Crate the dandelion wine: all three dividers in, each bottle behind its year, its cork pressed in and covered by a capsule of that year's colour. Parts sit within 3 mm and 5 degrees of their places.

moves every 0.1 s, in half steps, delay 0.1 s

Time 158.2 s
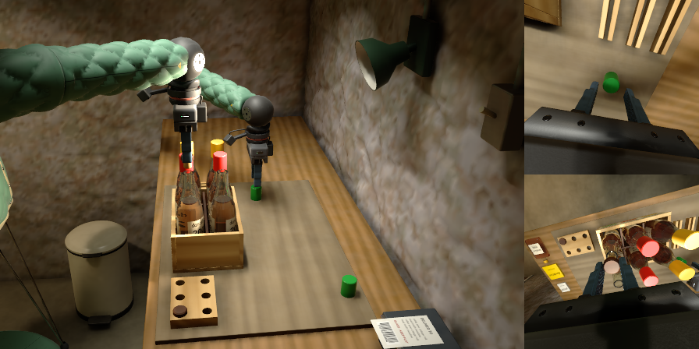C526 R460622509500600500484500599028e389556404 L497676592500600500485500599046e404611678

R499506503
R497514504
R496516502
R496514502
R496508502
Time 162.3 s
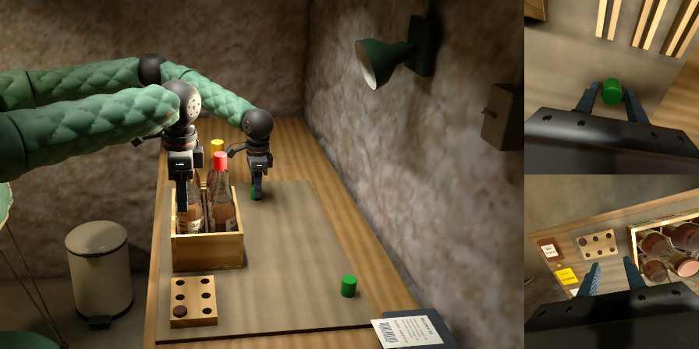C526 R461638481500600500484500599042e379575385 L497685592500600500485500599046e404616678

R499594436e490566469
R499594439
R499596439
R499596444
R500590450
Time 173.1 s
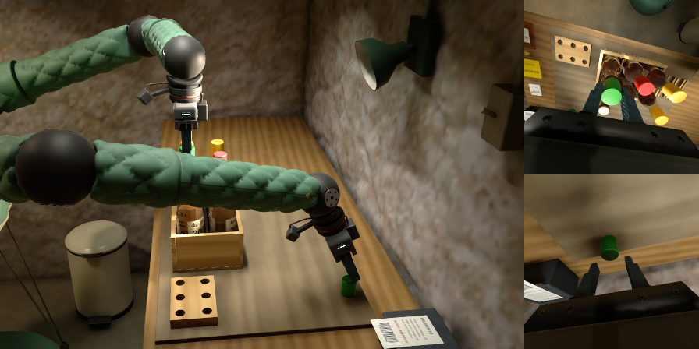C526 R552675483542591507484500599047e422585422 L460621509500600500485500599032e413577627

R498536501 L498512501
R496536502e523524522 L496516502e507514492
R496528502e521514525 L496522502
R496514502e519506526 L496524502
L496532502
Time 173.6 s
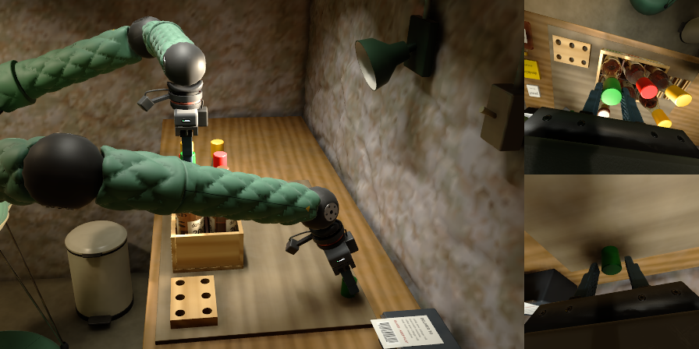C526 R552684483542591507484500599047e424587423 L460625509500600500485500599032e413578627

L496532502
L498528501
L498520501
hold
L496500502
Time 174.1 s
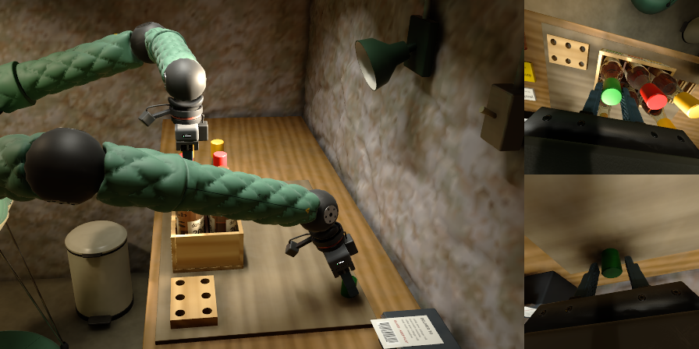C526 R552685483542591507484500599047e424586424 L460633509500600500485500599032e415582628

hold
hold
R496496502500500500484 L496496502500500500524
hold
hold
hold
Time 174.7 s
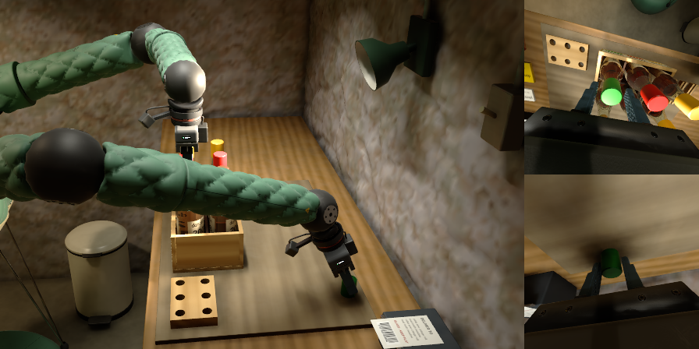C526 R552685483542591507484500599033e424586424 L460633509500600500485500599056e415583628

R498492501 L498494501
R495476503 L498480501
R485456506 L496464502
R466436514 L490452510
R448422522 L483446519
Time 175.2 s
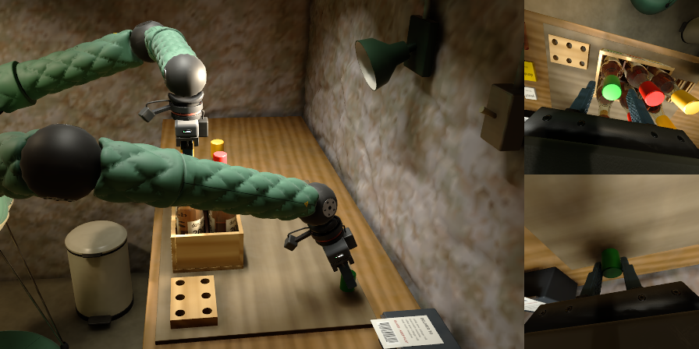C526 R551680484542591507484500599033e423584424 L460629509500600500485500599056e414581627

R433416527 L468446538
R428416530 L458450557
R426416531 L448460572e481486565
R424416532 L444466576e478486572
R423416531 L440468578
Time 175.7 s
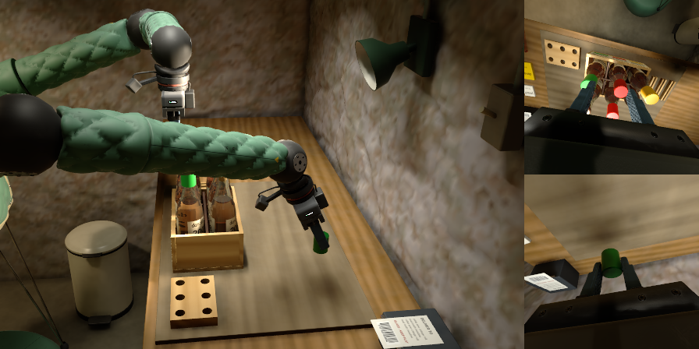C526 R534659491542590507484500599033e413571417 L450617522500600500485500599056e410575639

R425414530 L438472579500500500500
R425414530 L441476576
R425414530 L447478570
R423414531 L457482555
R421418531 L469486540e486502533
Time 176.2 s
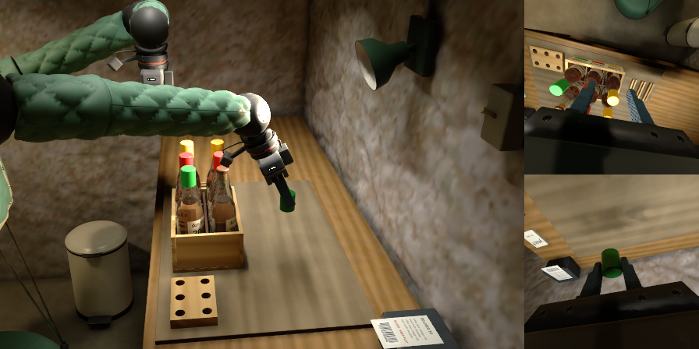C526 R513636499542590507484500599033e398558410 L435611542501600500485500599056e401572662

R418424533 L484492520e493500515
R413432536 L493494508
R411446537
R407456539e477482496
R416470534e485488497
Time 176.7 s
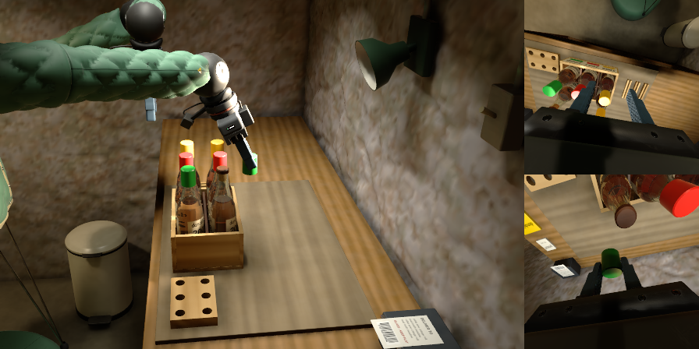C526 R493621507542590507484500599033e390551408 L433610545500600500485500599056e399570665

R429482529e491492500
R454498520
R473508513
R487506505 L498498501
hold
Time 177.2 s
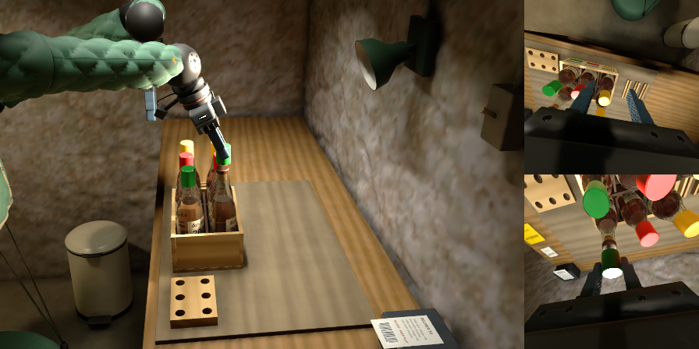C526 R480620513542591506484500599033e385549407 L434610545500600500485500599056e399571665

hold
hold
R495500503
R493506504
R495512503
R496518502
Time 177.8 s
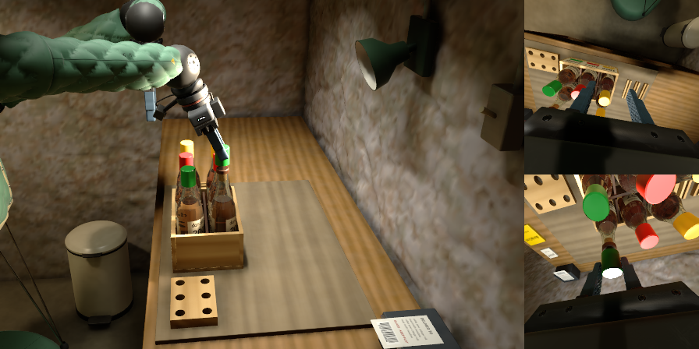C526 R479621513542591507484500599033e385549406 L433610545500600500485500599056e399571665

R496522502
R496526502
R496534502
R498534501
R498528501
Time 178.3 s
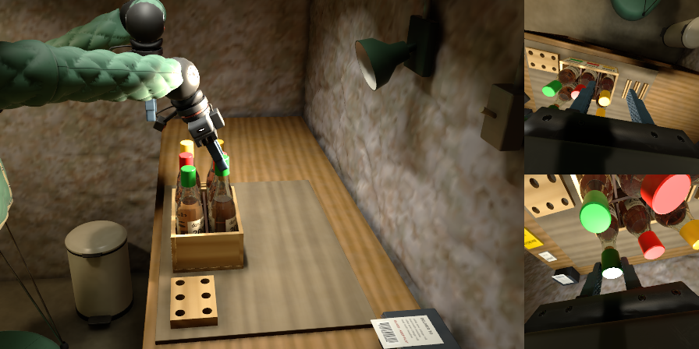C526 R479628513542591506484500599033e387550407 L433610545500600500485500599056e399571665

R496520502
hold
R496500502
hold
hold
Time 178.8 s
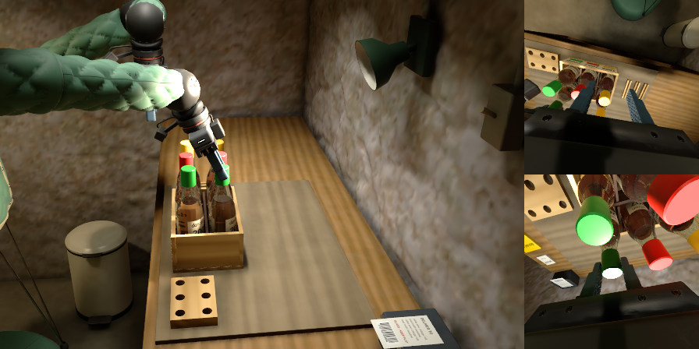C526 R479632513542591507484500599033e388551407 L433610545500600500485500599056e399571665

R496498502500500500523
hold
hold
hold
hold
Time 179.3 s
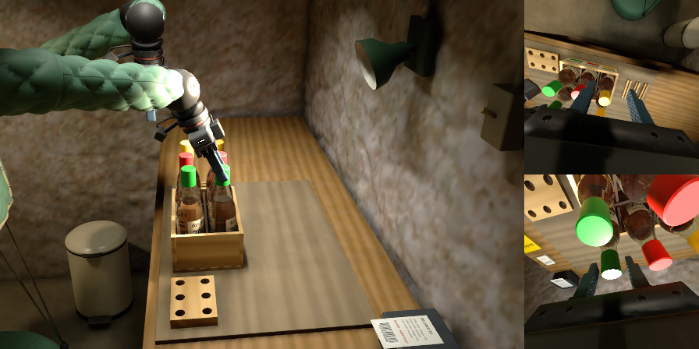C526 R479633513542591507484500599056e388551407 L434610545500600500485500599056e399571665

hold
R498486501
R498472501
R498456496498500505500
R496446489497500515500e508498507
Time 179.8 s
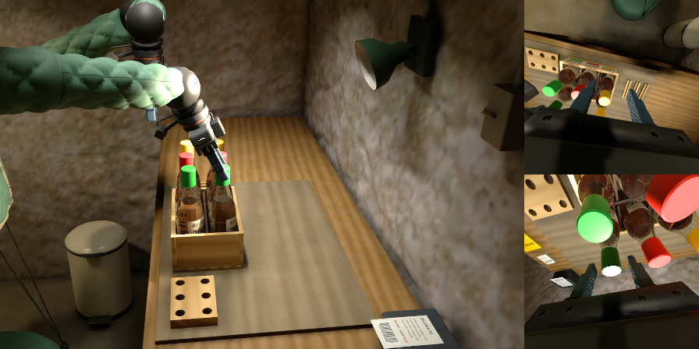C526 R480630513542591507484500599056e387551407 L434610545500600500485500599056e399571665

R501438472497500524500e509502504
R504436450496502530500e506506499
R509440433494500531500
R511450428494500531500
R509462438494500531500
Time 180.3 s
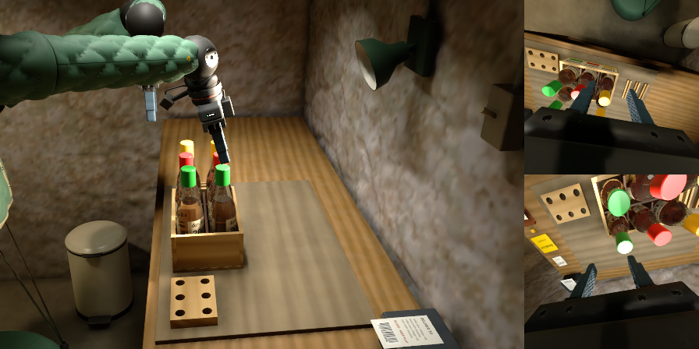C526 R481616503522597504484500599056e386551405 L434610545500600500485500599056e399571665

R504470452495500532500
R500478470496500525500
R498488488
hold
hold
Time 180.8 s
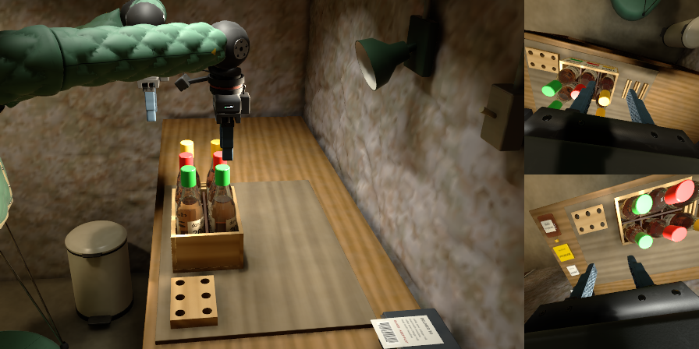C526 R483610492500600500484500599056e388550407 L434610545500600500485500599056e399571665

hold
hold
R498498501
R498500501
hold
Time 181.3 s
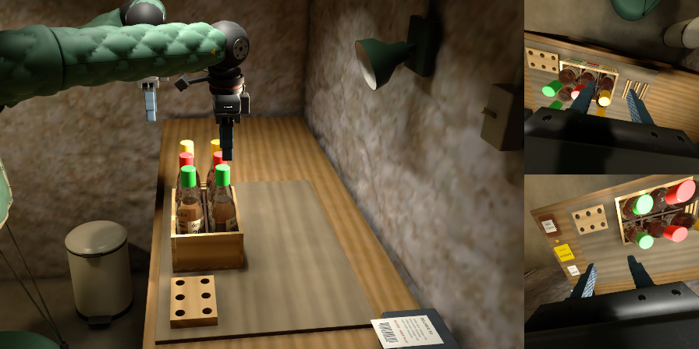C526 R482610492500600500484500599056e387550407 L434610545500600500485500599056e399571665

hold
hold
L503498496500514500500
R498496501 L511502492500530500500
L521506484500538500500
L526506481499538498500
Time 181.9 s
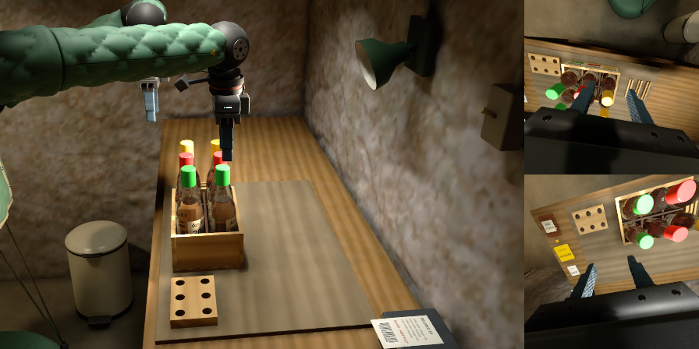C526 R482610492500600500484500599056e387551407 L435610544500600500494500600056e400572664

R496496502 L531508474500538500500
L537510471500538500500
L541510466500538500500
L544512467499538498500
L540512469499538498500e524528457
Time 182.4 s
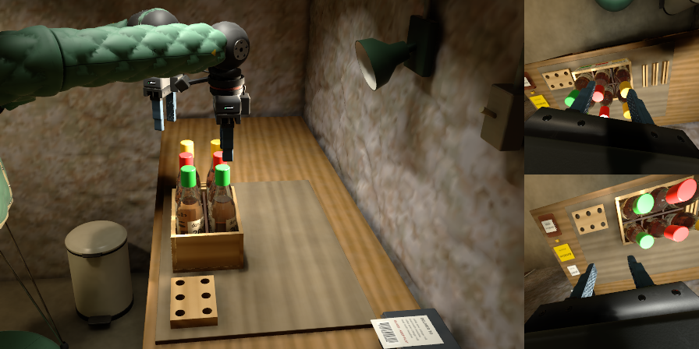C526 R483610491500600500484500599056e387550407 L444613536500600500529500596056e406579655

L536512474499538498500e521524459
L529512477500538500500e520524462
L524512482500538500500
L517516486499536498500
L511524492499536498500
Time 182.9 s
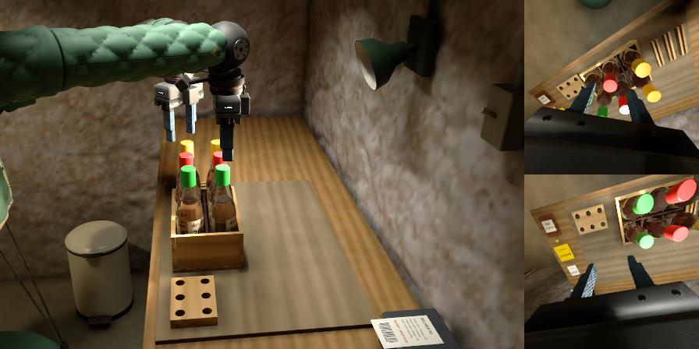C526 R483610492500600500484500599056e387550407 L454618529499600500562500578056e412585646

L505540497500532500500
L502556499500526500500
L498570501
L496578502
L496572502499500498500
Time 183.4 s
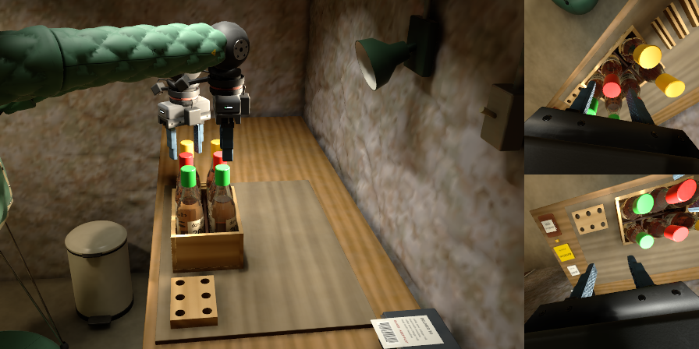C526 R483610492500600500484500599056e387550407 L456630528500600500577500563056e414593646

L496560502
L496546502
L498532501500500500500e505518493
L498520501e505516493
L497510499e505516493
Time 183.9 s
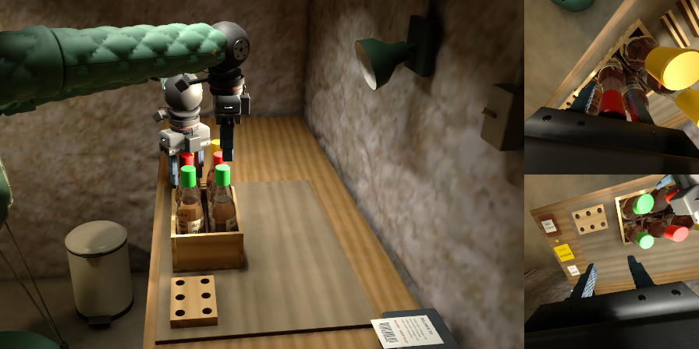C526 R483610492500600500484500599056e387550407 L456645528500600500577500563056e415601647

L496504502e505514493
L496500502e503508494
hold
hold
L498496501500500500477
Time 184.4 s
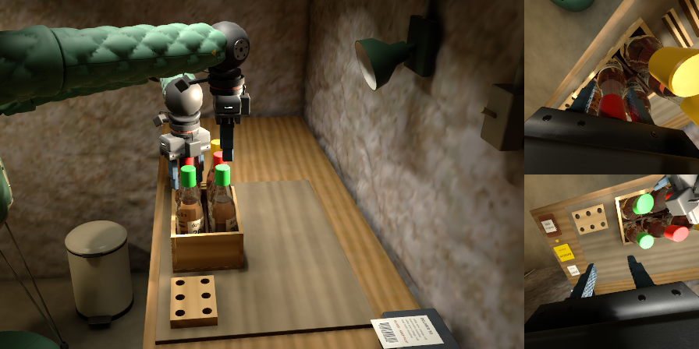C526 R483610492500600500484500599056e387550407 L456647528500600500577500563056e415601647

hold
hold
hold
hold
hold
hold
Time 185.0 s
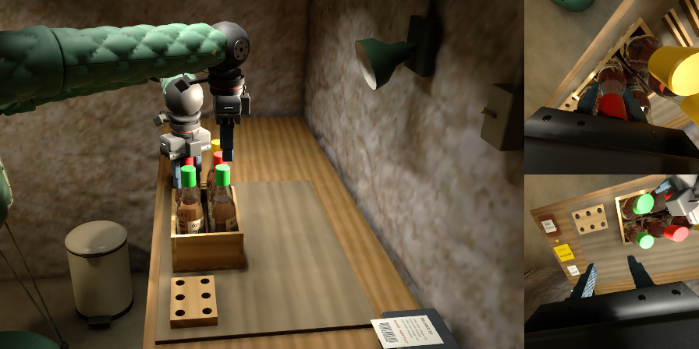C526 R483610492500600500484500599056e387550407 L456647528500600500577500563042e415601647

hold
L496492502
L496488502
hold
L499488503
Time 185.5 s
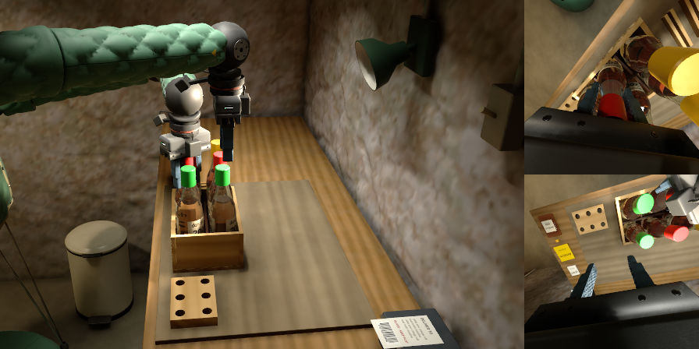C526 R483610492500600500484500599056e387550407 L456647528500600500577500563042e415601647

L502490504
hold
L501496502
L498500501
L498500501
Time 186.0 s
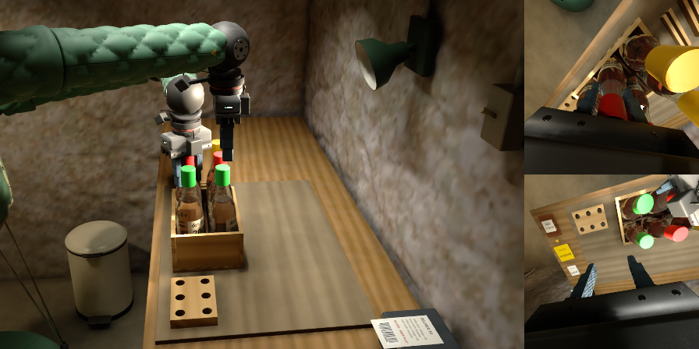C526 R483610492500600500484500599056e387550407 L457646528500600500577500563042e415601647

L496498502
hold
hold
hold
L498498501500500500513
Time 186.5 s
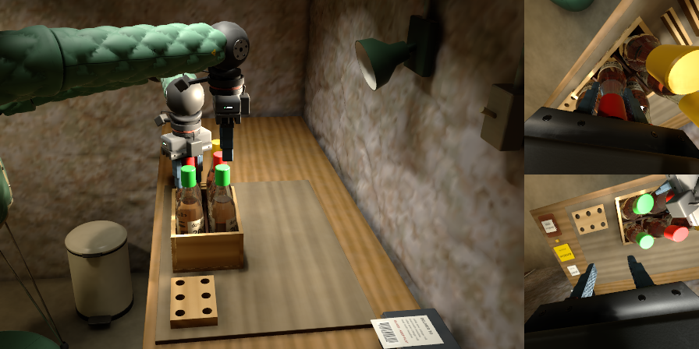C526 R482610492500600500484500599056e387550407 L457647528500600500577500563042e415602648

hold
hold
hold
L496484502
L496462502
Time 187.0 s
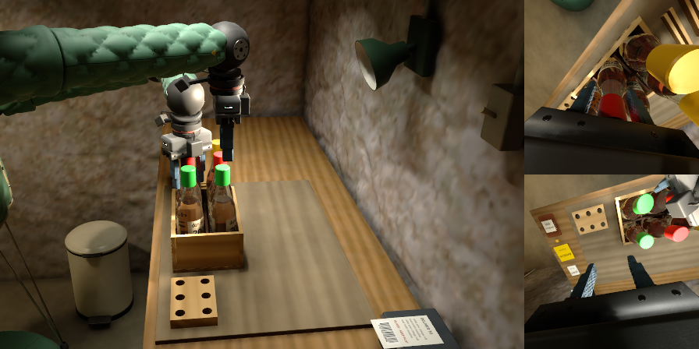C526 R483610492500600500484500599056e387550407 L457647528500600500577500563055e415602647

L496436502
L498420501
L496414502
L496412502
L492420507
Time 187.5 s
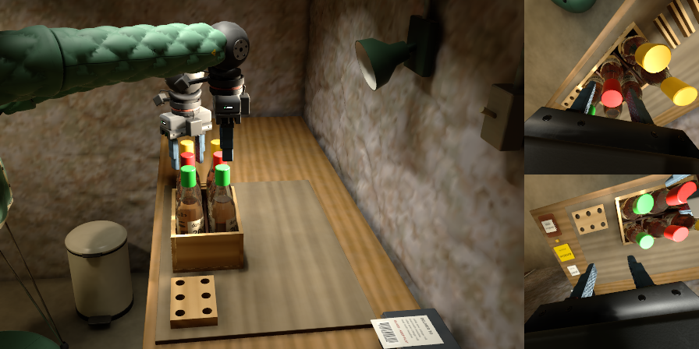C526 R482610492500600500484500599056e387550407 L457632528500600499577500563055e414594646

L479434512
L455444522e488474516
L431454533e482478535
L424462539e481482540
L427470538e484492538
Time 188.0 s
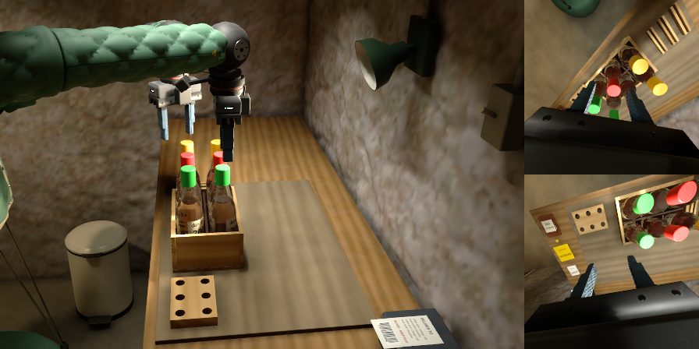C526 R483610492500600500484500599056e387550407 L449616532500600500577500563055e410585650

L441480530
L457486521
L473492513
hold
hold
